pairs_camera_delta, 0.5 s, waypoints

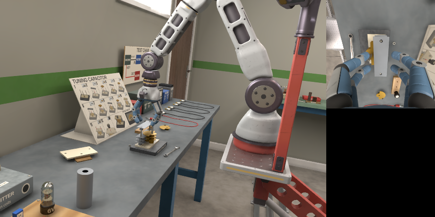R -71 51 1198, -11 97 22, -95 -16 26, 49, tips 19 -33 147, 18 33 146, -18 33 147, -18 -33 147. Base. Camera 442, 9 -97 -22

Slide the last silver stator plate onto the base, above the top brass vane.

position x=+1 y=-9 z=-2 rotation rx=+4.7 ry=-44.9 rz=-10.8 grip=+38 thumb thumb_x=+0 thumb_y=-20 thumb_z=+0 index index_x=+0 index_y=+20 index_z=+0 middle middle_x=+0 middle_y=+20 middle_z=+0 ring ring_x=+0 ring_y=-20 ring_z=+0 | base forward=+0 left=+0 turn_left=+0.0
